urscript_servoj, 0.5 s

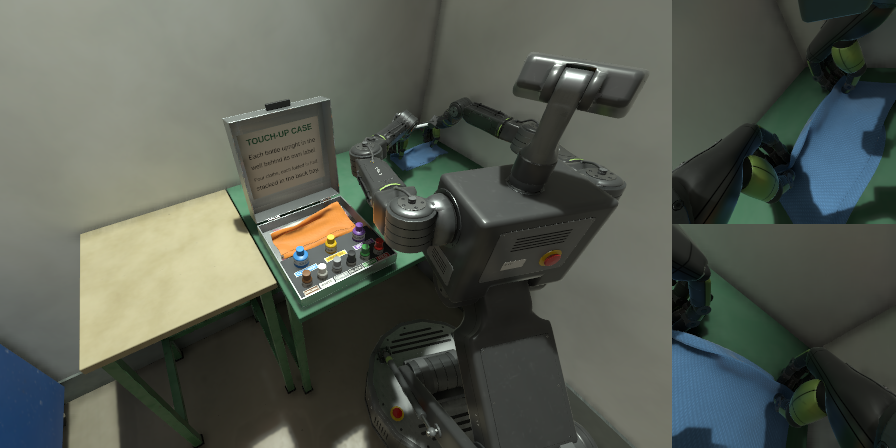R joints 83 19 -80 39 73 -52 6, 731 -196 814, 2 -4 -100, 97 25 1, 11, tips 16 38 122, 21 63 124, 4 65 124, -12 62 122, -28 64 109. L joints 83 3 -84 51 56 -60 50, 670 -32 815, 0 -7 -100, -99 11 0, 13, tips 16 -37 122, 21 -62 124, 4 -68 125, -13 -63 121, -28 -65 109. Torso joints 295. Base. Camera -394 467 1497, 72 -16 -68, -22 -98 -1
servoj([1.4435, 0.3363, -1.3929, 0.6804, 1.2815, -0.9116, 0.1036]) # right
rq_move(225) # right
set_thumb([0.016, 0.038, 0.122]) # right
set_index([0.021, 0.063, 0.124]) # right
set_middle([0.004, 0.065, 0.124]) # right
set_ring([-0.012, 0.062, 0.122]) # right
set_little([-0.028, 0.064, 0.109]) # right
servoj([1.4402, 0.0461, -1.4603, 0.8910, 0.9763, -1.0543, 0.8676]) # left
rq_move(221) # left
set_thumb([0.016, -0.037, 0.122]) # left
set_index([0.021, -0.062, 0.124]) # left
set_middle([0.004, -0.068, 0.125]) # left
set_ring([-0.013, -0.063, 0.121]) # left
set_little([-0.028, -0.065, 0.109]) # left
set_torso([0.295])
set_base([0.000, 0.000, 0.0000])

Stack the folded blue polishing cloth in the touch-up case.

servoj([1.4404, 0.3557, -1.3963, 0.7146, 1.2743, -0.9169, 0.1210]) # right
rq_move(246) # right
set_thumb([0.016, 0.041, 0.122]) # right
set_index([0.020, 0.057, 0.124]) # right
set_middle([0.004, 0.061, 0.125]) # right
set_ring([-0.012, 0.059, 0.122]) # right
set_little([-0.028, 0.060, 0.109]) # right
servoj([1.4362, 0.0604, -1.4623, 0.9250, 0.9717, -1.0678, 0.8876]) # left
rq_move(238) # left
set_thumb([0.016, -0.041, 0.122]) # left
set_index([0.021, -0.060, 0.124]) # left
set_middle([0.004, -0.064, 0.125]) # left
set_ring([-0.013, -0.061, 0.121]) # left
set_little([-0.028, -0.062, 0.109]) # left
